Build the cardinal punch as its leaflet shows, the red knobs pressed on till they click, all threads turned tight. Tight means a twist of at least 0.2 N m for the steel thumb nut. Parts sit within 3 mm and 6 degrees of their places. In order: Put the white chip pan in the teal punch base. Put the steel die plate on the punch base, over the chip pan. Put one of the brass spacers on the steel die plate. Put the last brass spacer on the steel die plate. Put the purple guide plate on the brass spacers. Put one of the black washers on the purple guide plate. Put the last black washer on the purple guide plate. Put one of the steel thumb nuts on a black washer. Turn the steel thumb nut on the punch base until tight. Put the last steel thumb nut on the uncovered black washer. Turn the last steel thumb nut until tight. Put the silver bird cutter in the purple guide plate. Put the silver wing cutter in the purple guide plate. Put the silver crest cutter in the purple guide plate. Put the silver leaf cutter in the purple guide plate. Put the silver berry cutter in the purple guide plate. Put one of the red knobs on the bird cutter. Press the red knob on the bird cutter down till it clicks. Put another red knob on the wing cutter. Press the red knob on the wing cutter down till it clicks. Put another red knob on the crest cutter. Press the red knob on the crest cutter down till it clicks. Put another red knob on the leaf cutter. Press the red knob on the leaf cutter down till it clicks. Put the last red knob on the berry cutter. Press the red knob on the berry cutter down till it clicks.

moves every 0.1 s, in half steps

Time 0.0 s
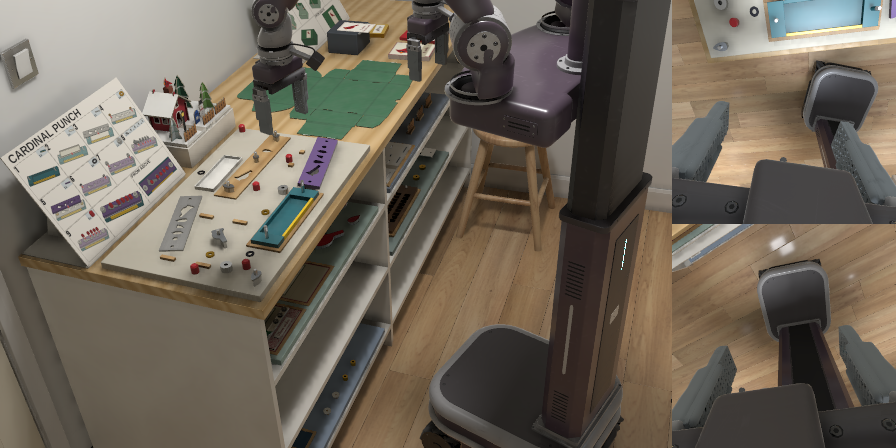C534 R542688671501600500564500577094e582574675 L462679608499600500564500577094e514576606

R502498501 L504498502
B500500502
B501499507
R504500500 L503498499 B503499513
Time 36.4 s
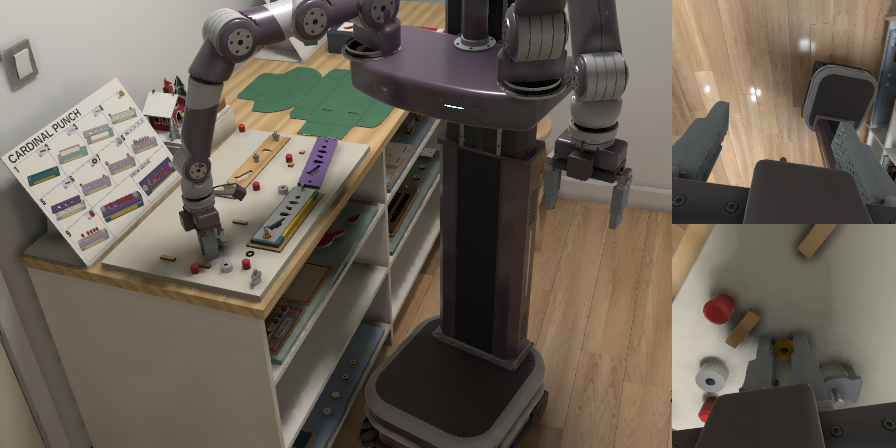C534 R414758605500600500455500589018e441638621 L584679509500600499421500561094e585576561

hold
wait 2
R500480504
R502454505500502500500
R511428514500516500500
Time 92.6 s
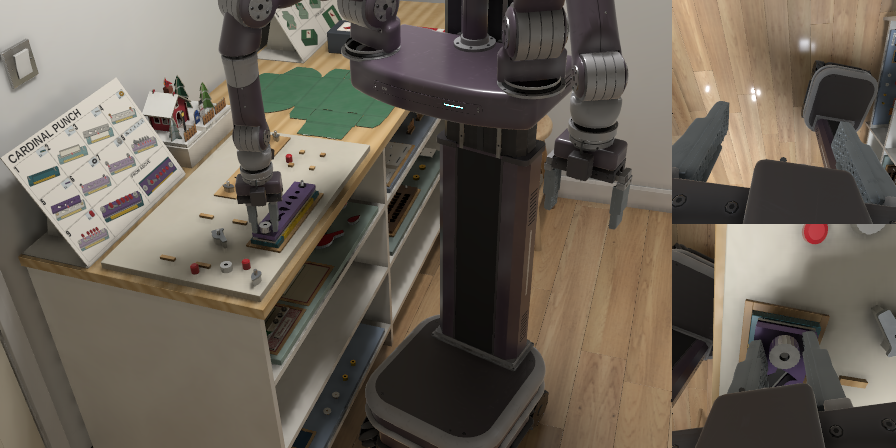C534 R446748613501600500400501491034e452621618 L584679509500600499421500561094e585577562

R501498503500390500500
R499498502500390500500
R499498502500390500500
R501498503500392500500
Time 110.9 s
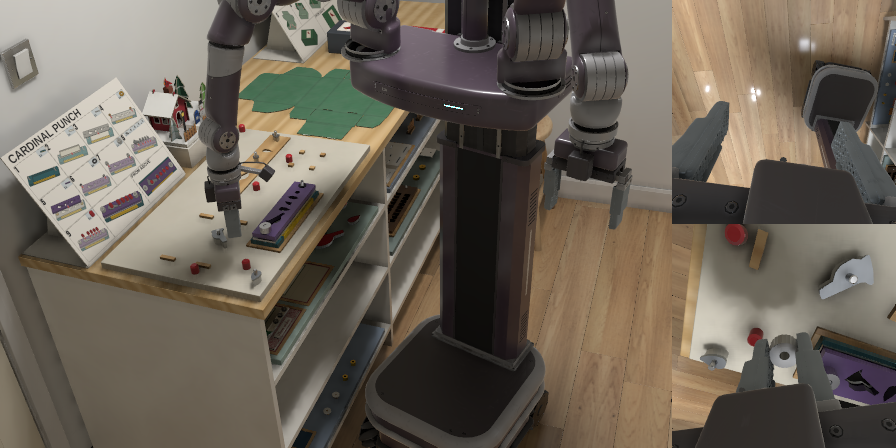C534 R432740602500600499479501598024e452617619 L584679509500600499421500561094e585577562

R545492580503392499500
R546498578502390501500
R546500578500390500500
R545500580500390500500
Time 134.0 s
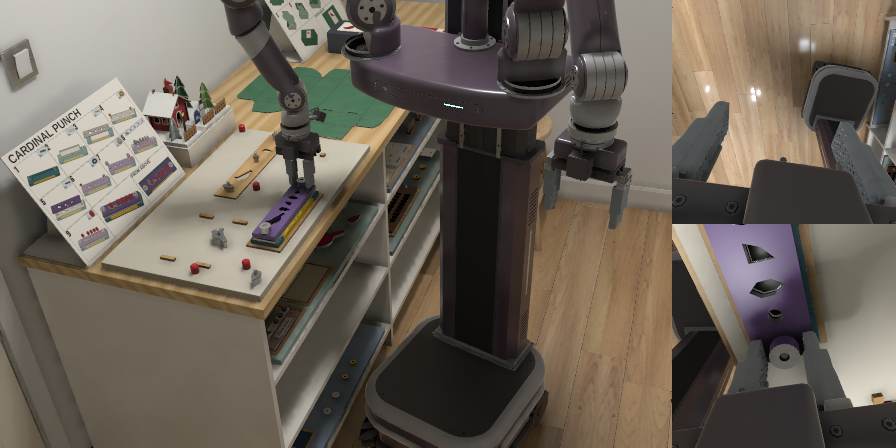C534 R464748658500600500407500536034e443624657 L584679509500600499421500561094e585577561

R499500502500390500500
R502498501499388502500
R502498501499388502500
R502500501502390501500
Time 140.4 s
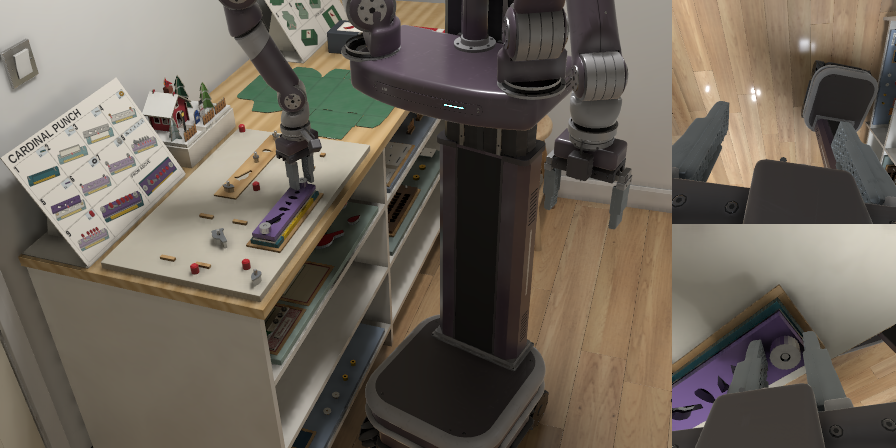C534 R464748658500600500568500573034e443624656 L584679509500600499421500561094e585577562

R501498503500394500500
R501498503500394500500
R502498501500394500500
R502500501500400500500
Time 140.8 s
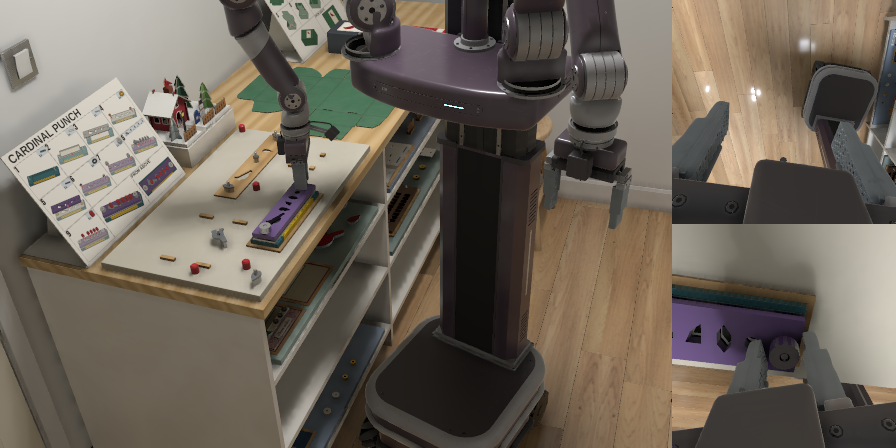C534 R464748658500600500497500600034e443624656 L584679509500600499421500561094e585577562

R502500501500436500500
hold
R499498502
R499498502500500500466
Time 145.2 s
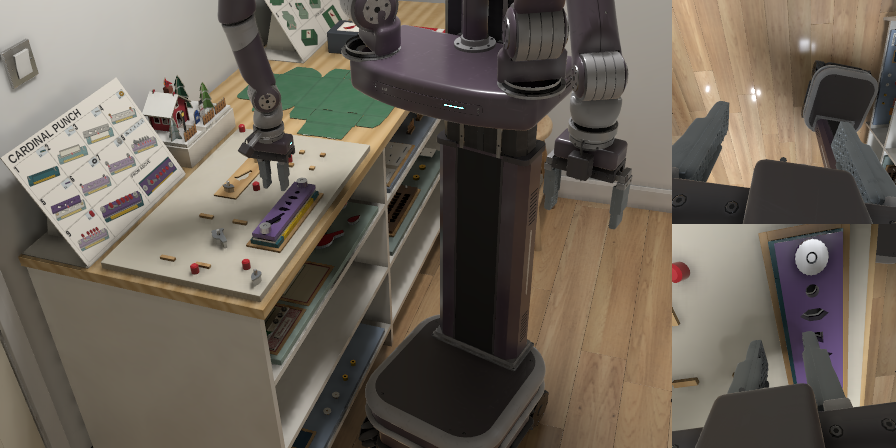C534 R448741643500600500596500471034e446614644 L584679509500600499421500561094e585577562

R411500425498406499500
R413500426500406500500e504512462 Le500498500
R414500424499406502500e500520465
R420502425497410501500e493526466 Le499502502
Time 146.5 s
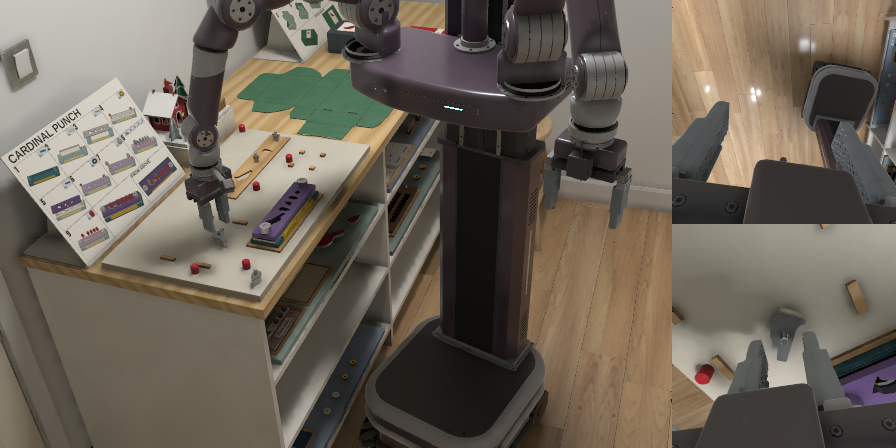C534 R418747617500600500568500573034e444625630 L584679509500600499421500561094e585577562

hold
R501512503498500499486
R501524503
R501528503
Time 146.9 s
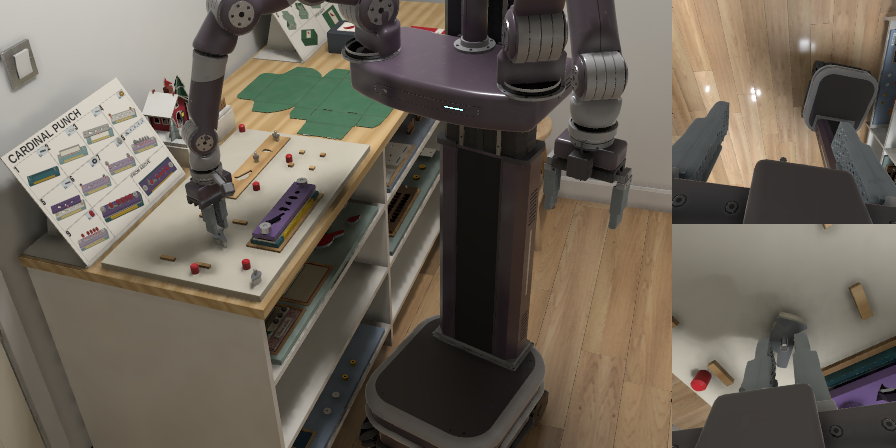C534 R418750617501600500568500573020e443628630 L584679509500600499421500561094e585578562

R501524503
R499512502
hold
hold
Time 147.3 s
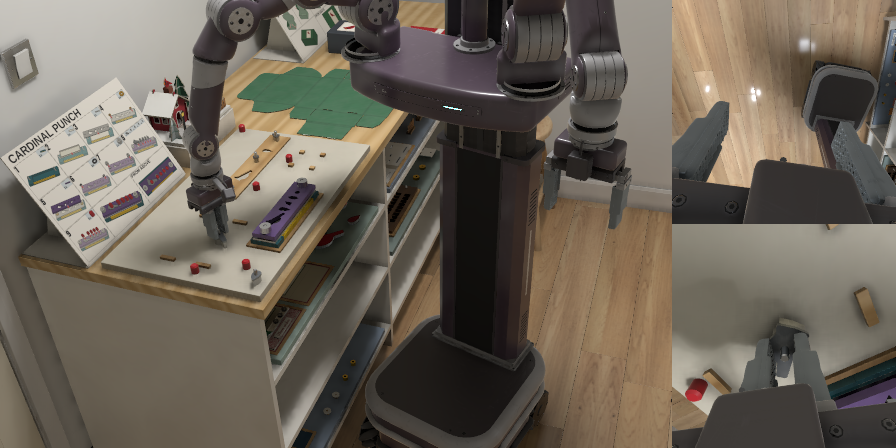C534 R418753617501600500568500573020e442631630 L584679509500600499421500561094e585577562

R502498501500500500480
hold
hold
hold
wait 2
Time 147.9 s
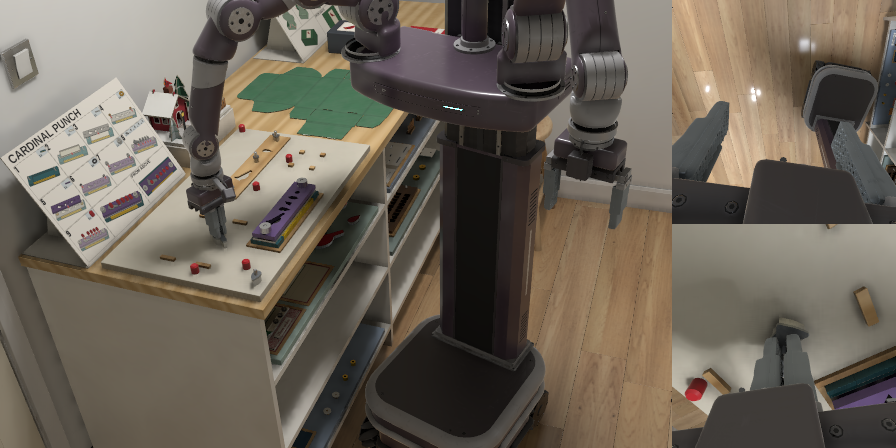C534 R418753617501600500568500573007e442631630 L584679509500600499421500561094e585578562

R502474501
R505446502500494500500
R519424506500470500500
R537420510500440500500
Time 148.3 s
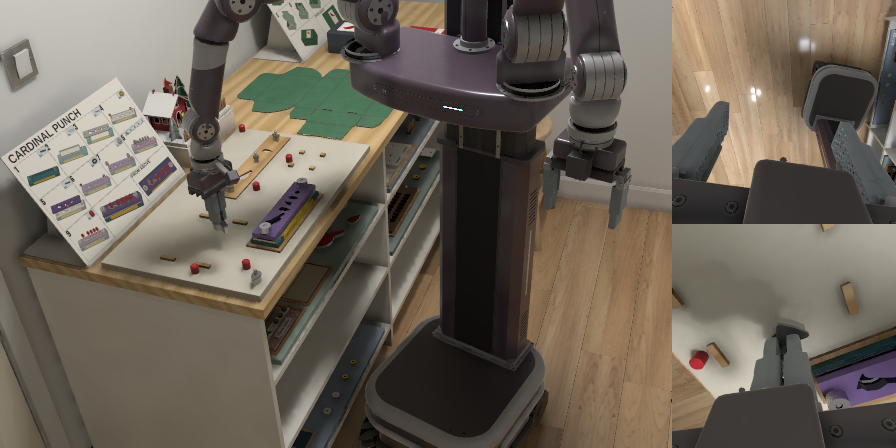C534 R420741618500600499557501582007e445622631 L584679509500600499421500561094e585577562

R553448513502414501500
R562478513503398499500
R565496512501390498500
R566500514501388498500
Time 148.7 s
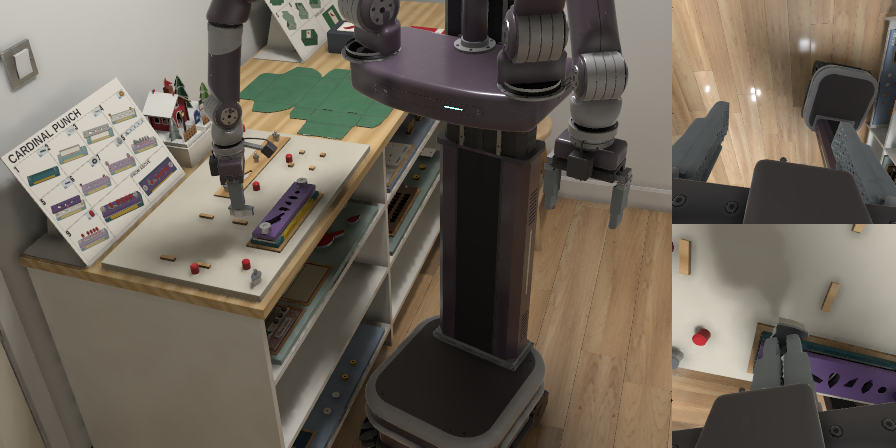C534 R433737620500600500485500599007e450612631 L584679509500600499421500561094e585578562

R565500516500388500500
R565498516500390500500
R563500515500396500500
R556506512500404500500
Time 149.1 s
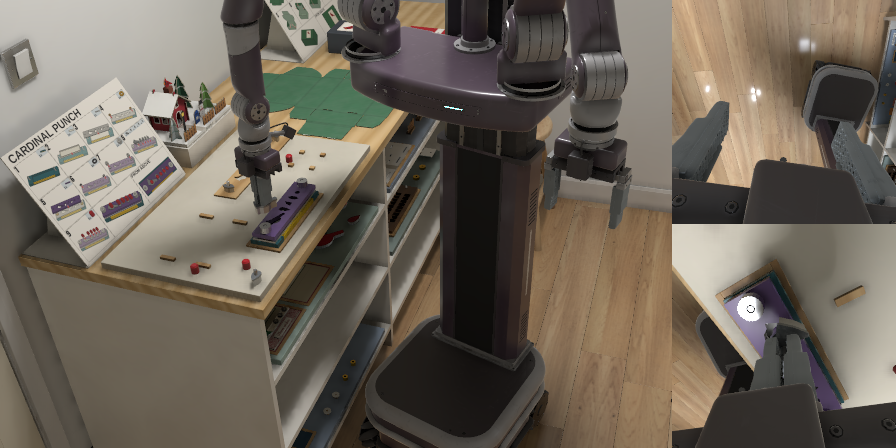C534 R446737623500600500419500559007e454610629 L584679509500600499421500561094e585578562

R536520507501436498500e496518485
R519532506501470498500e488530484
R505524502500490500500e489524491
hold
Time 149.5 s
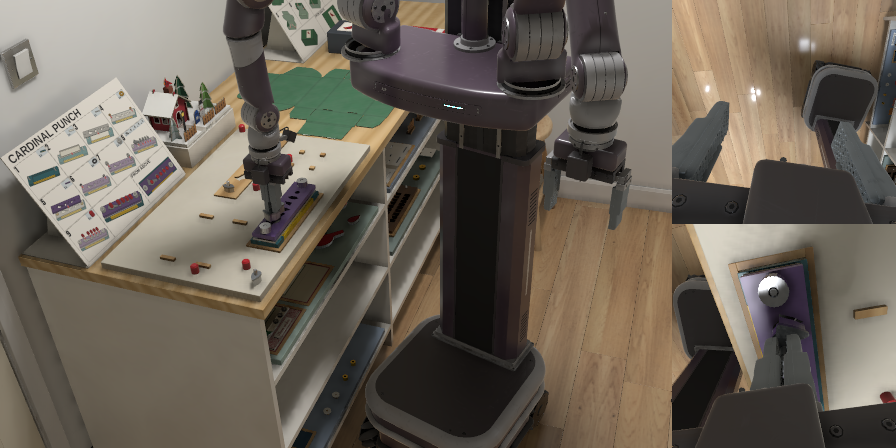C534 R450742623500600500408500539007e453615626 L584679508500600499421500561094e585577561

hold
R503496503
R503498503
R501506503
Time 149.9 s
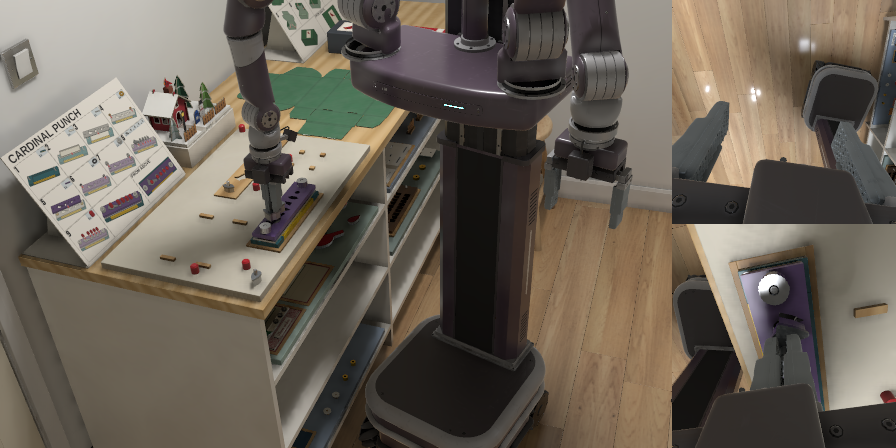C534 R450742624500600500408500540007e453615626 L584679509500600499421500561094e585577562

R501512503
R501514503
R501516503
R502520501
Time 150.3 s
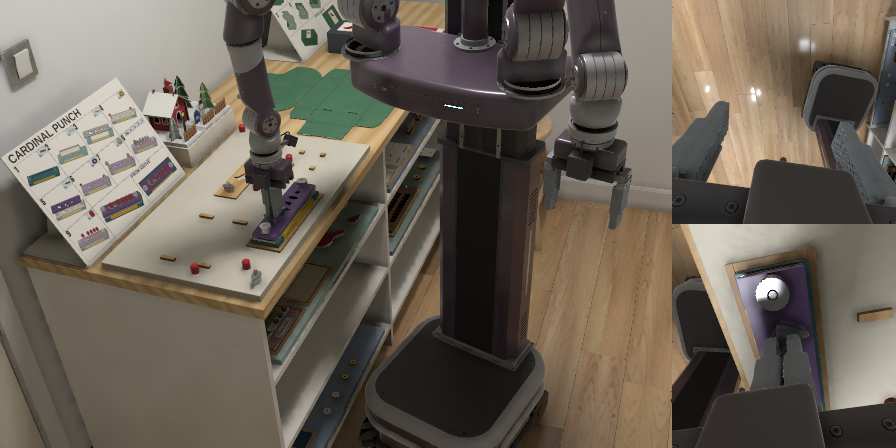C534 R450746624500600500408500540007e452618626 L584679509500600499421500561094e585577562

R503522503
R503512503
hold
hold
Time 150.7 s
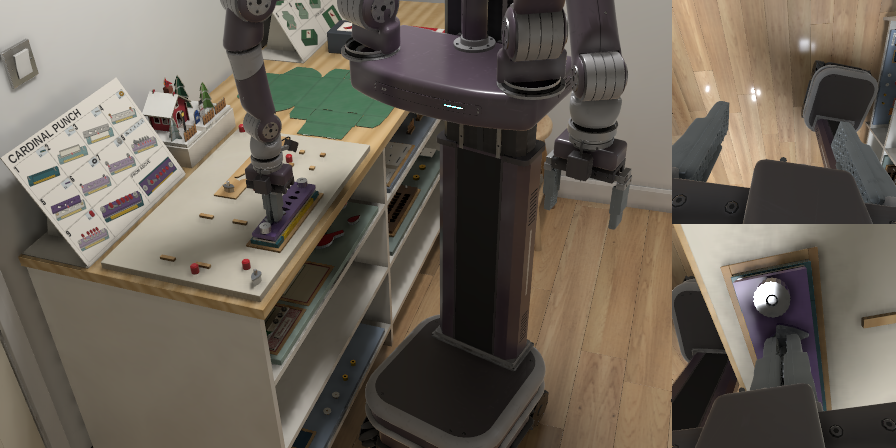C534 R450748624500600500408500540007e452621625 L584679509500600499421500561094e585577562

R503500503500500500511
hold
hold
hold
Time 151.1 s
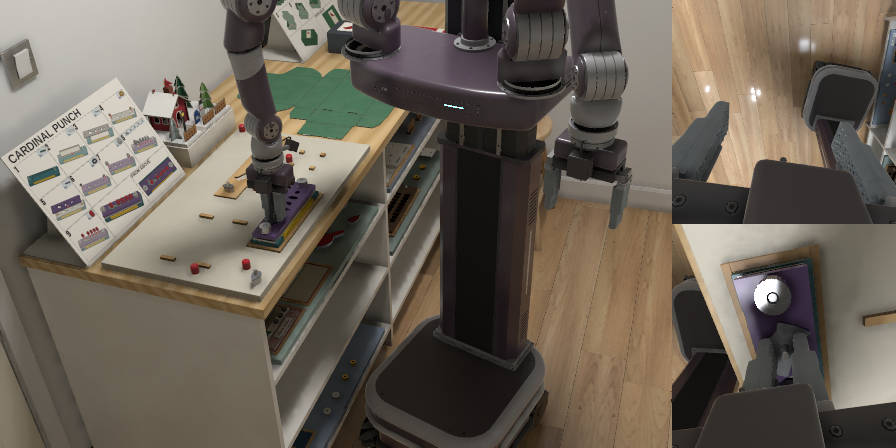C534 R450748624500600500408500540018e451621625 L584679509500600499421500561094e585577562

R498484499500502500500
R500462496500504500500
R496456474500528500504
R488472438500566500500
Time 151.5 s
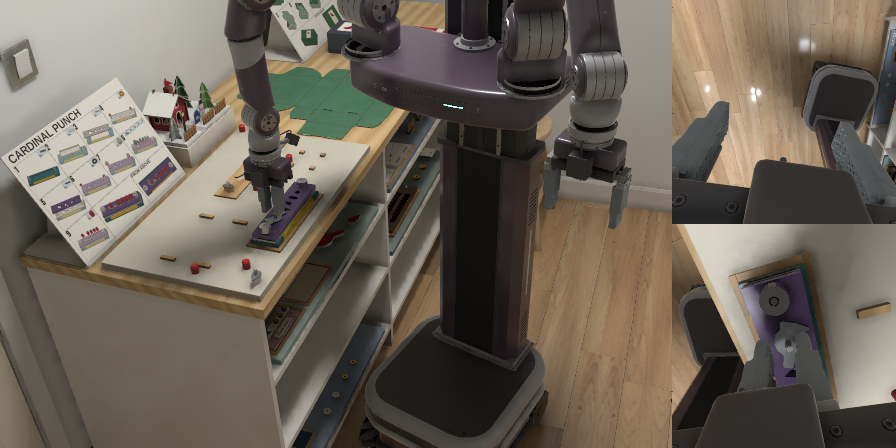C534 R450742620500600500415500553022e454615625 L584679509500600499421500561094e585577562

R484488409498594499504e525498450
R483498396498606499500e522508446
R480500393500610500504e524516447
R480500393500610500500e520522450
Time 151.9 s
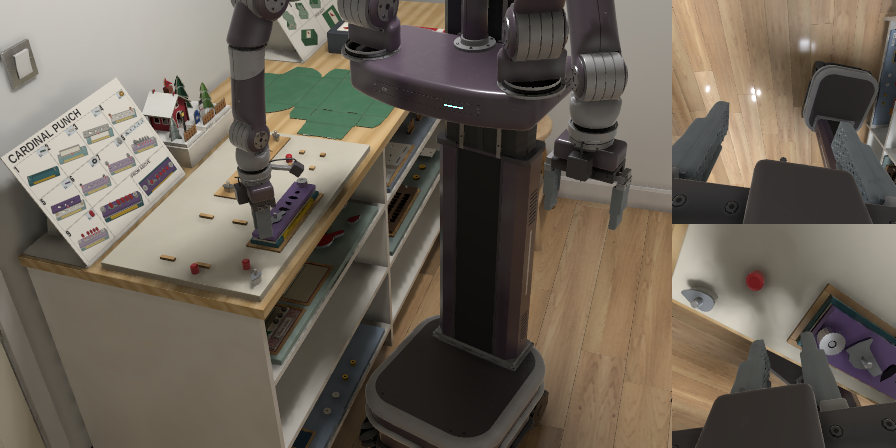C534 R446742598500600501476499597030e459616613 L584679508500600499421500561094e585577561

R482500398498606499503
R482502402498602499500
R486512424498580499500
R493526457497546501500
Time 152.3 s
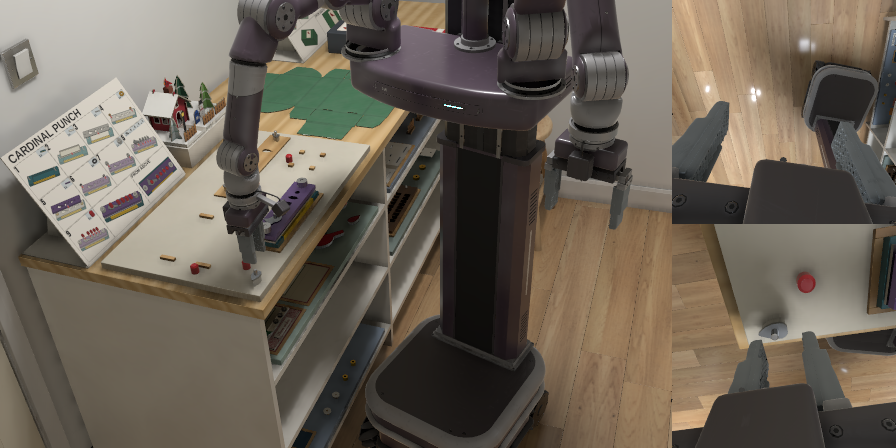C534 R442744580501600501540499592033e462623605 L584679509500600499421500561094e585577562

R497528483497522501500
R499514497
hold
hold
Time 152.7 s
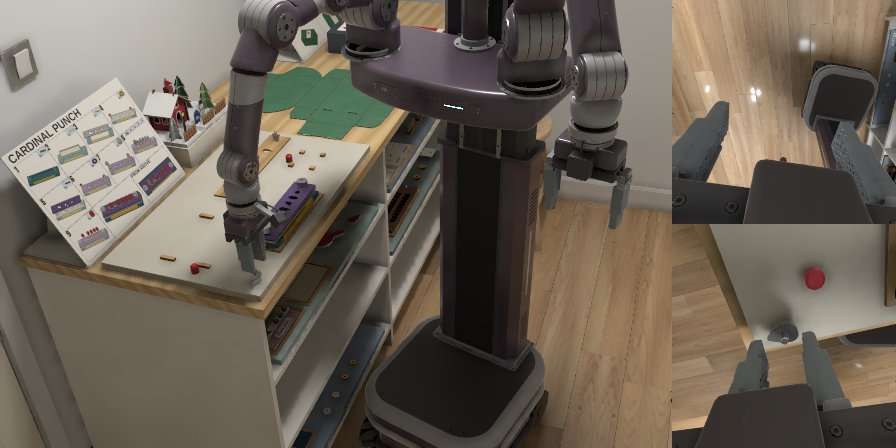C534 R442747578500600500545500589033e462627604 L584679509500600499421500561094e585577562

hold
hold
R498512504500500500487
R498526504
R499530502
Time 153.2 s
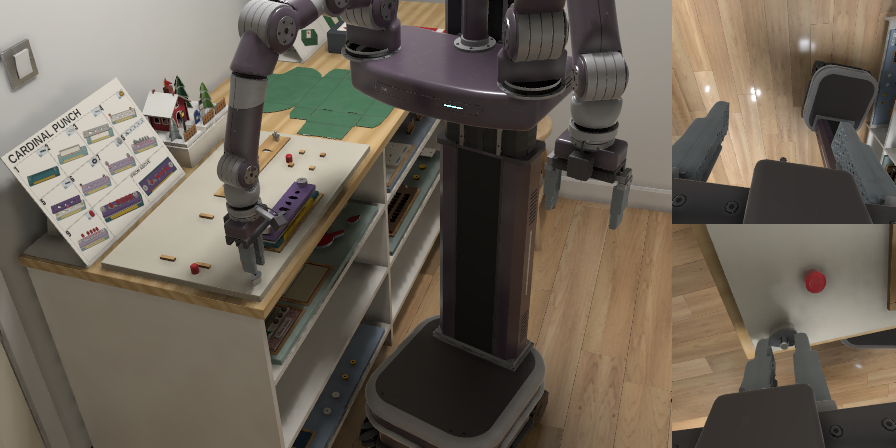C534 R442749578500600500545500589020e461629604 L584679509500600499421500561094e585577562

R499524502
R501512503
hold
hold
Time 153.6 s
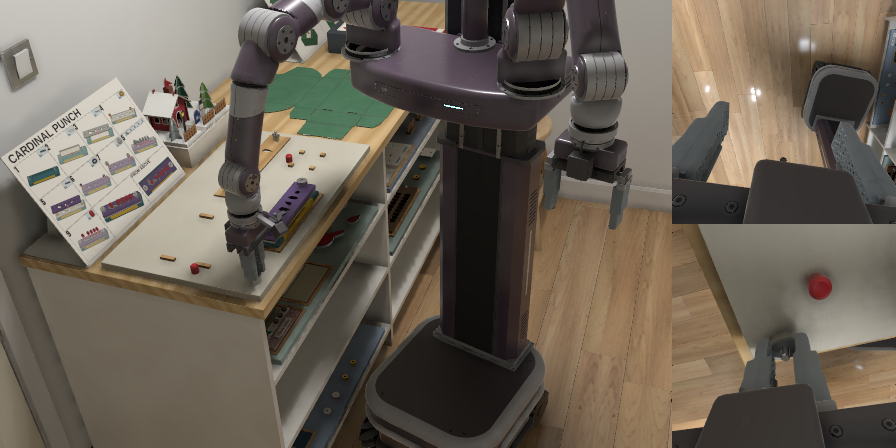C534 R442753578500600500545500589020e461633603 L584679509500600499421500561094e585577562

R501500503500500500480
hold
hold
hold
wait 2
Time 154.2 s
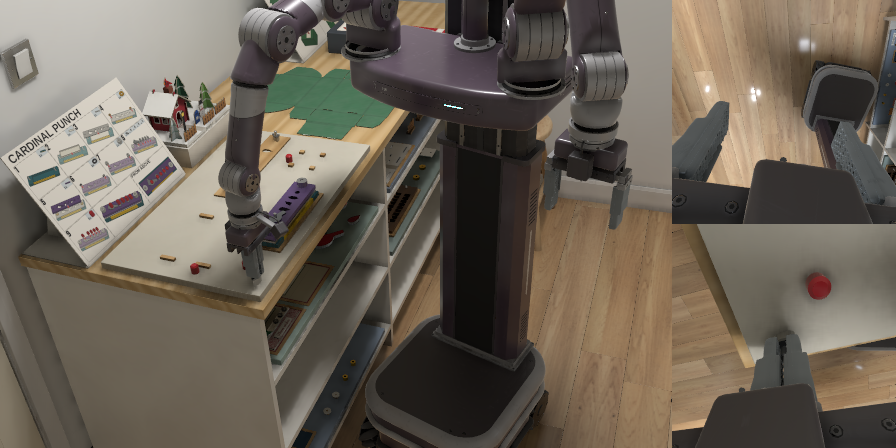C534 R442753578500600500545500589007e461633603 L584679509500600499421500561094e585577562

R499474502
R501450507500496500500
R506428527500478500500
R511424553500458500500
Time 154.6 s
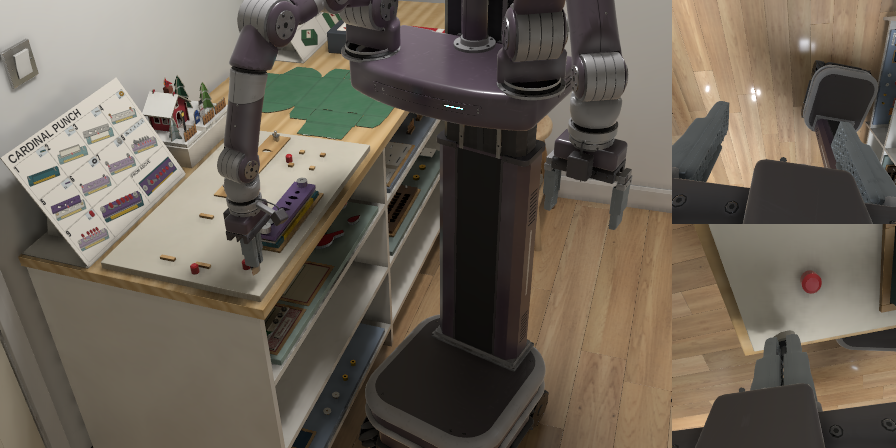C534 R442744581500600500539500592007e462624605 L584679508500600499421500561094e585577562

R518444583500432500500
R522474606503412499500
R526492619503402499500
R527498622502400501500
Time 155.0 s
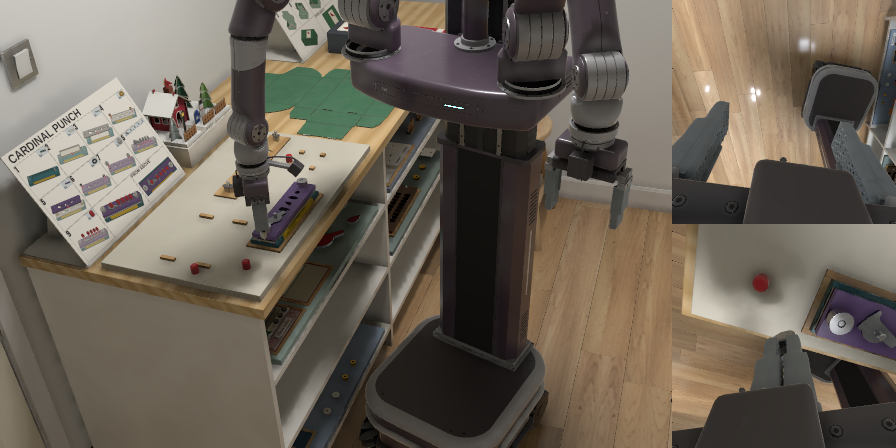C534 R447737601500600500481500598007e460612615 L584679509500600499421500561094e585577562

R527502622502402501500
R527502620503400499500e466492557 Le500502500
R525504610501406498500e467500560
R519508599500418500500e470508561
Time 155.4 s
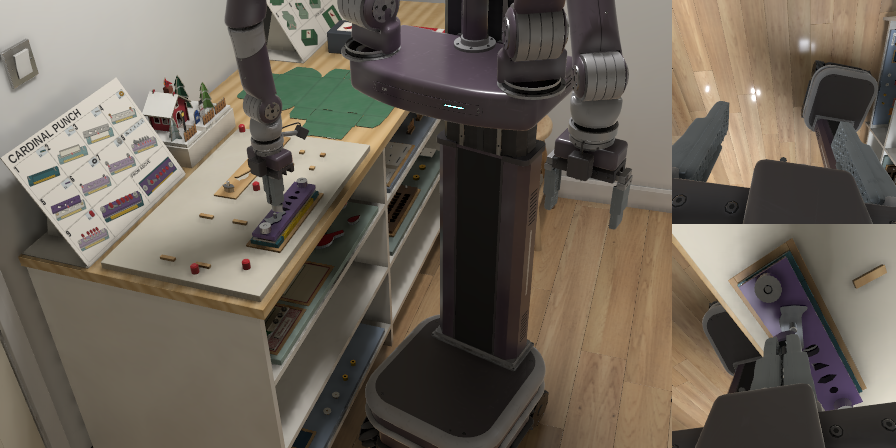C534 R452737625500600499422501562007e454610627 L584679509500600499421500561094e585577562

R514522567502446501500
R508530532502474501500
R502522510
hold
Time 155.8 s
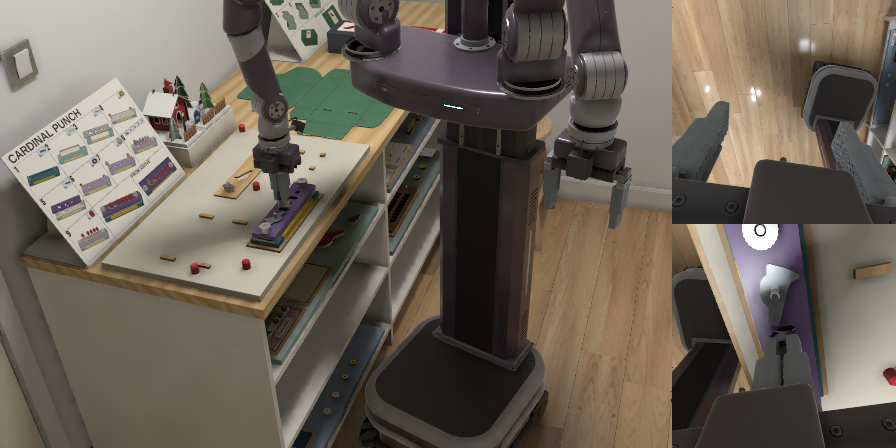C534 R454742634501600500408501540007e450615632 L584679509500600499421500561094e585577562

hold
hold
hold
hold
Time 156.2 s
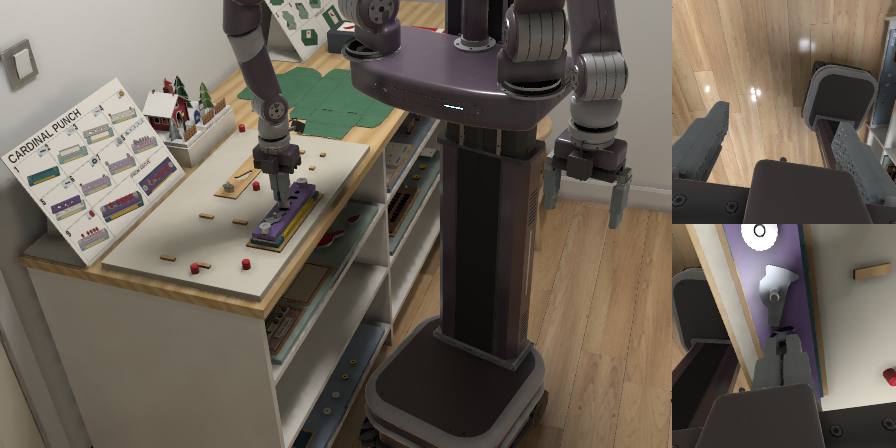C534 R454742634500600500408500540007e449615632 L584679509500600499421500561094e585577562

R502506501500498500500
R502512501
R501516503
R501516503
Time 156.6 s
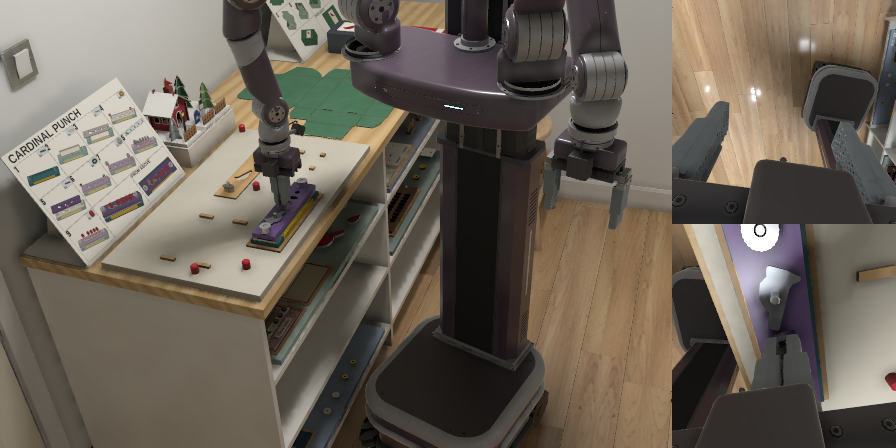C534 R454744634501600500408500539007e449617632 L584679509500600499421500561094e585577562

R501520503
R501520503
R501514503
hold
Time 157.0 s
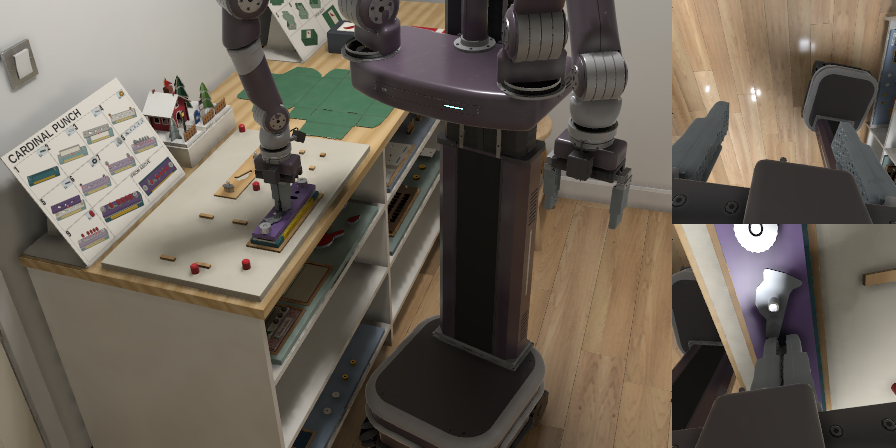C534 R454748634500600500408500539007e448621631 L584679509500600499421500561094e585577562

hold
hold
R502500501500500500511
hold
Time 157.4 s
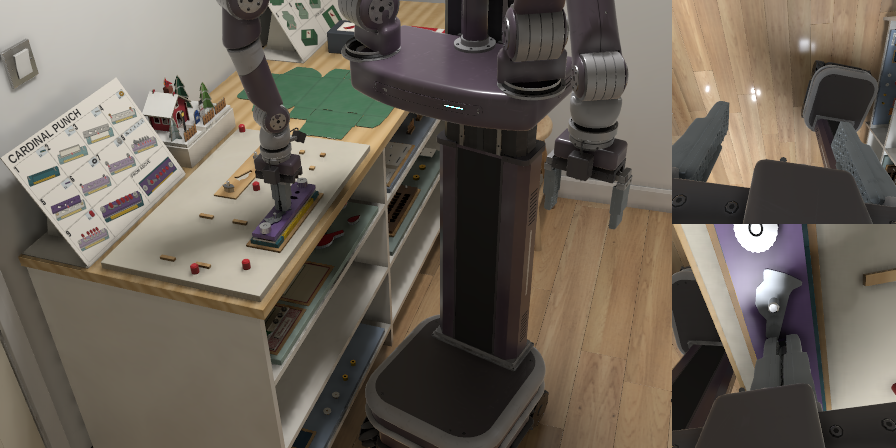C534 R454748634500600500408500539015e448621631 L584679509500600499421500561094e585577562

hold
hold
R501496503
R499474506
R499454517500500500503
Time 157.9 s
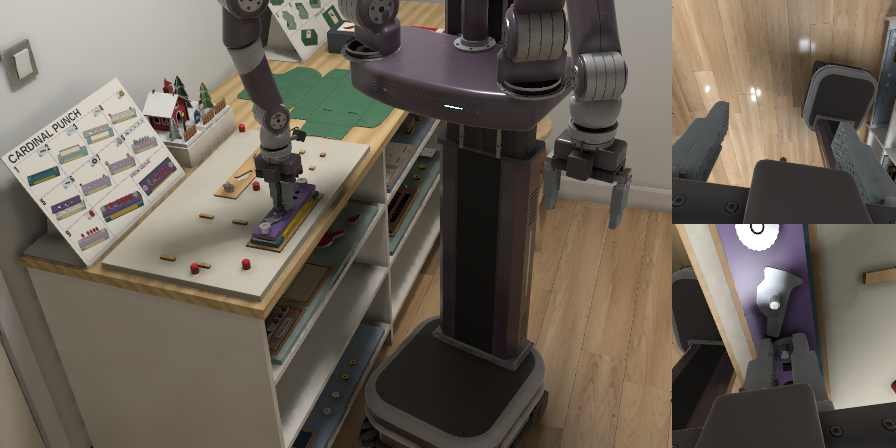C534 R454747634500600500408500539018e448619632 L584679509500600499421500561094e585577562

R494460557
R490480601
R486494625
R482500632500500500504
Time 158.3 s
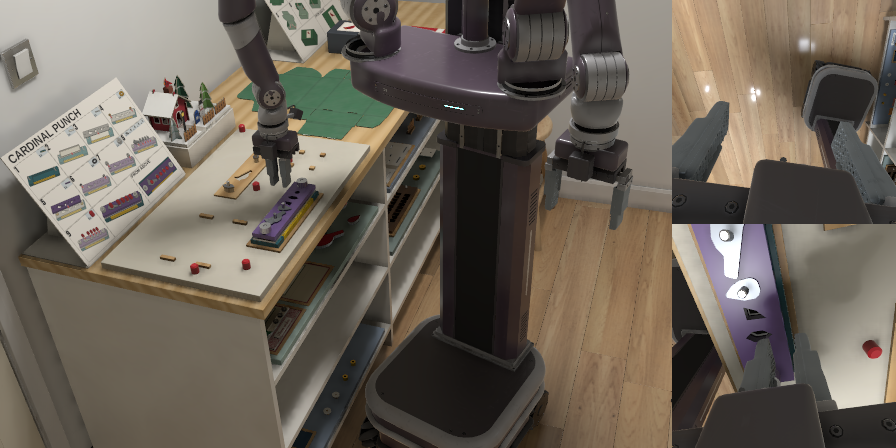C534 R452741651500600499408501539021e444614651 L584679509500600500421500561094e585577562

R486502634
R487500632502500501503
R487500632504500502500
R487500632
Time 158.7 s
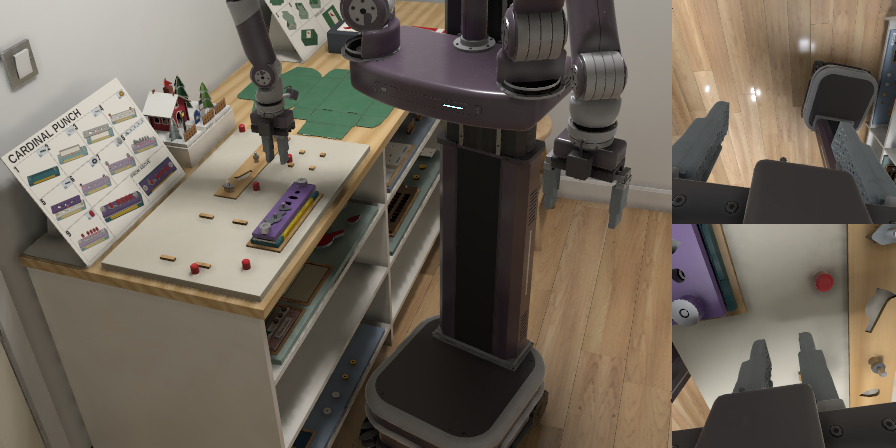C534 R449742679500600499408501539028e445614681 L584679509500600499421500561094e585577562

R487500632
R487500632503500499504
R486500634e545510580 Le500498500
R485500631e549516568 Le500496500
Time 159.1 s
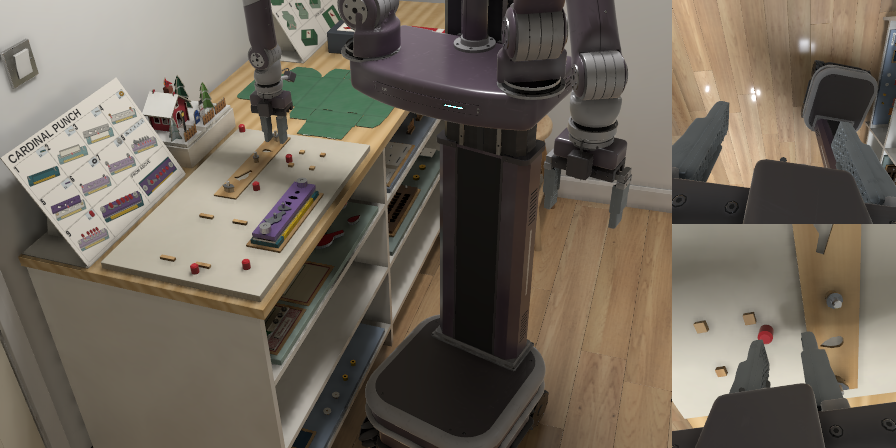C534 R446742706501600499408501539032e453615702 L584679509500600499421500561094e585577562

R485500627
R490502616
R494514583
R496526544502500501503
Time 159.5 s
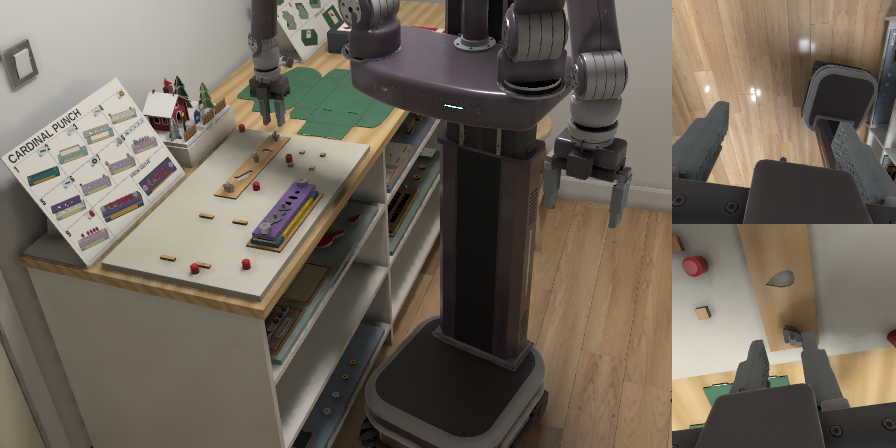C534 R444744729500600499408501539032e460620713 L584679509500600499421500561094e585577561

R497520516
R500506504
hold
hold
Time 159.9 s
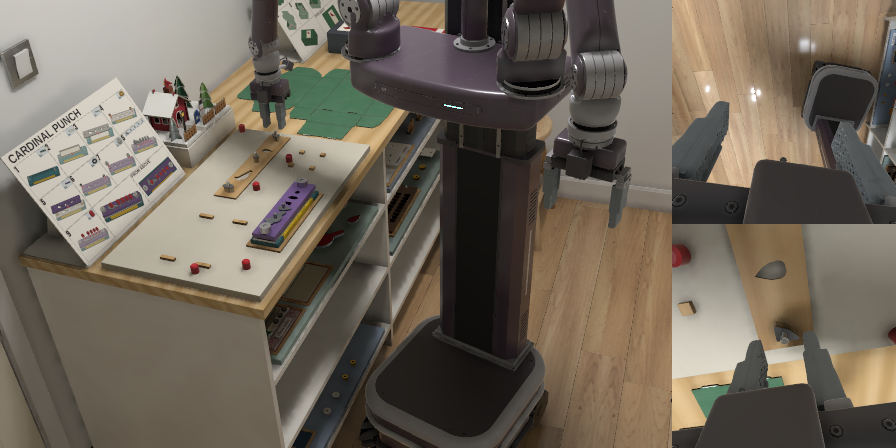C534 R443746731500600499408501539035e460623715 L584679509500600499421500561094e585577561

hold
hold
hold
hold
R499498497
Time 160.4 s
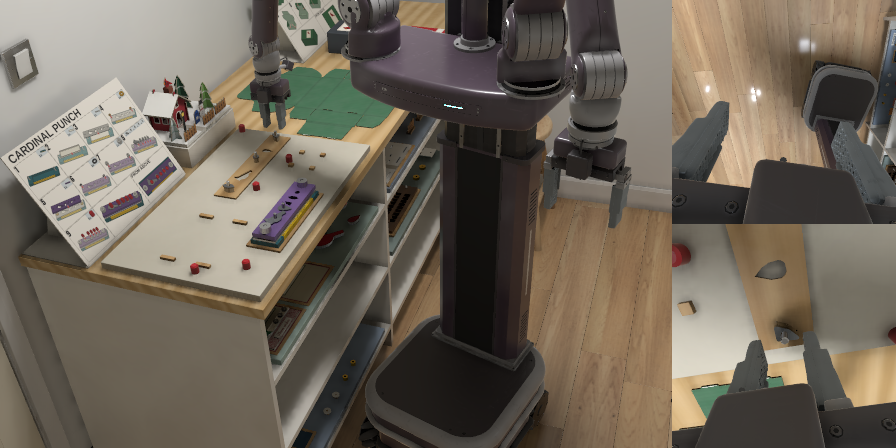C534 R443746731500600499408500539035e460623715 L584679509500600499421500561094e585577561

hold
hold
hold
R502512501500502500486
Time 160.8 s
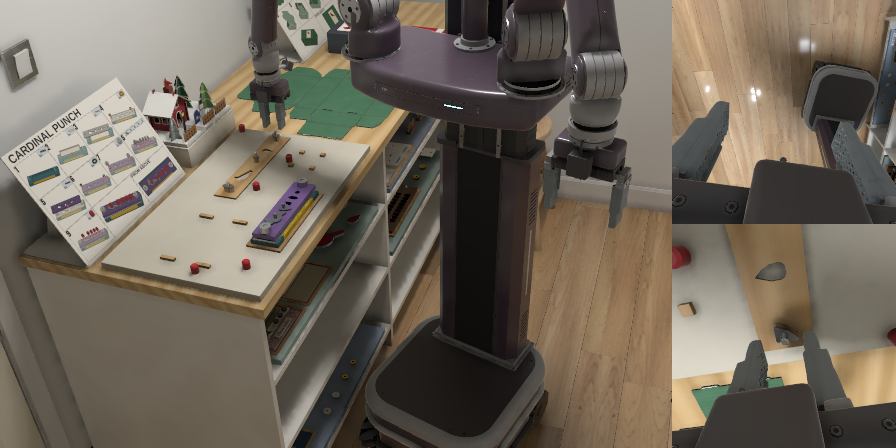C534 R443747731500600499408500539035e460623715 L584679509500600499421500561094e585577561

R502526501
R502530501
R501524498
R501514498
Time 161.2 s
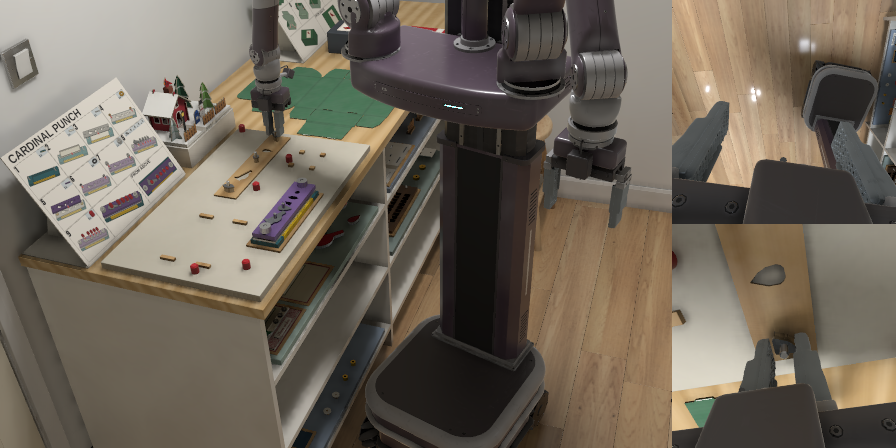C534 R443752731500600499408501540021e459628715 L584679509500600499421500561094e585577561

hold
hold
R502498501502500501480
hold
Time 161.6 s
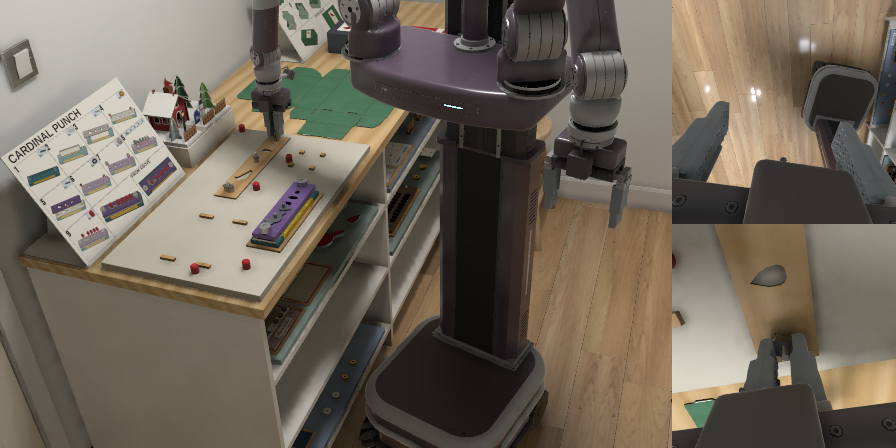C534 R443753731500600500408500540007e459629715 L584679509500600499421500561094e585577561

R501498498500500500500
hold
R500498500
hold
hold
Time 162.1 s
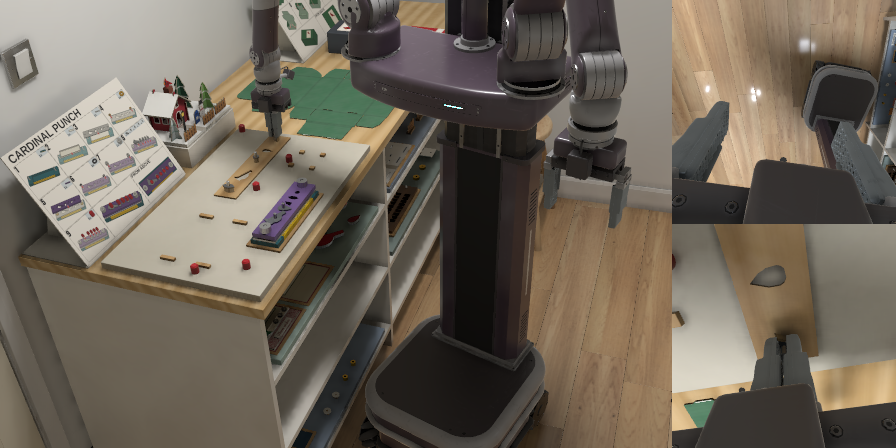C534 R443753731500600500408500540006e459629715 L584679509500600499421500561094e585577561

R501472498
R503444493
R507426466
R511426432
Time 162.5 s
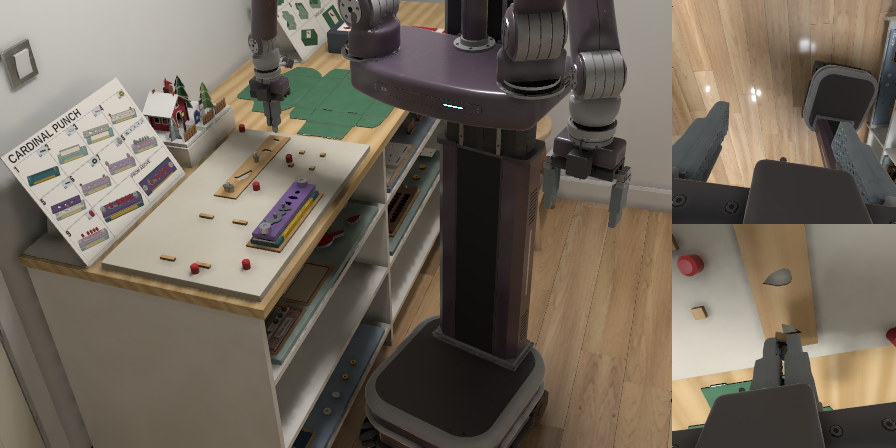C534 R444741726500600500408500540008e460619713 L584679509500600499421500561094e585577561

R516448400
R520478377
R520496368
R519500370
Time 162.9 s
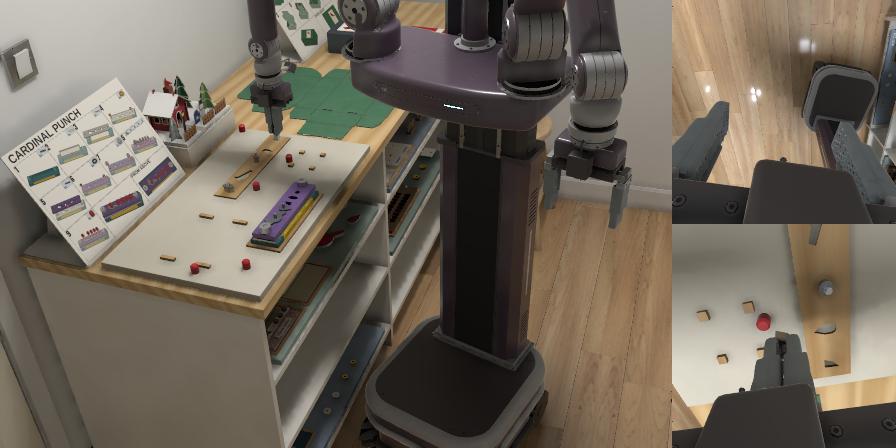C534 R448736701500600500408500540006e456610699 L584679509500600499421500561094e585577562

R521502369
R521500369
R520500367
R520500368
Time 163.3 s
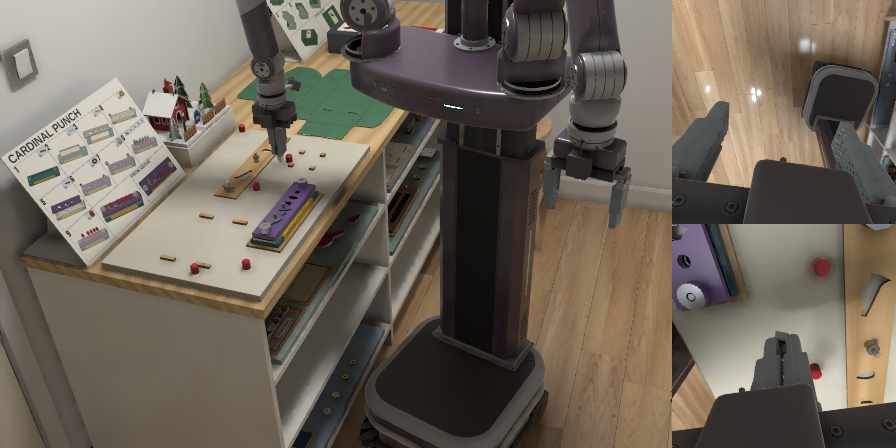C534 R452737674501600502408500540006e450609677 L584679509500600499421500561094e585577562

R522500367
R521500369496500500500
R522502374
R519506390
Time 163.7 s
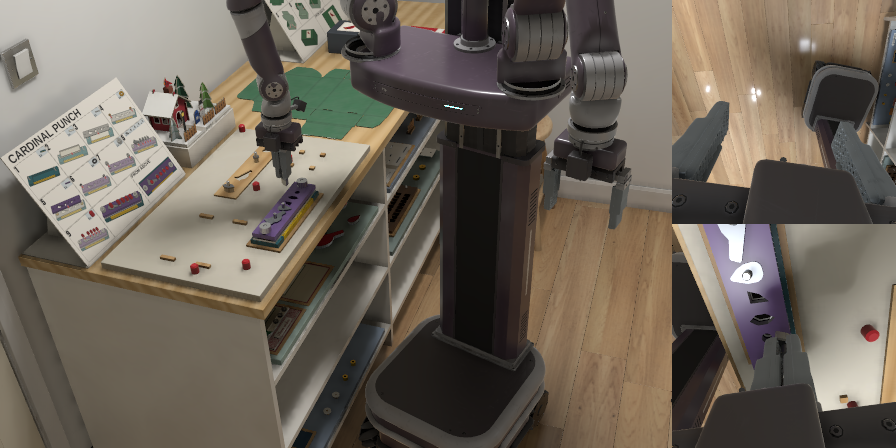C534 R456737647500600501408499540006e451609649 L584679509500600499421500561094e585577562

R514520425
R507532464
R502524490
hold
